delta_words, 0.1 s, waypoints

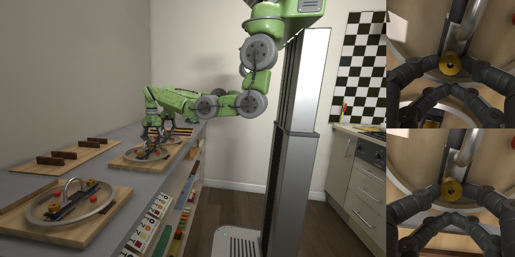R -152 285 1143, 0 100 1, -100 0 -7, 17, tips 18 -15 146, 18 17 146, -18 5 145, -18 -5 145. L -199 285 904, 1 100 0, -100 1 -6, 19, tips 18 17 146, 18 -18 146, -18 -5 146, -18 6 146. Base. Camera 344, 1 22 98, 100 -3 0

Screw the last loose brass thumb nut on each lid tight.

R right 1 up 1 tipaway 0 close 15t500531481i500455470m500460468r500539468 L right 1 close 19t500469482i500544472m500542465r500458465 B500500500
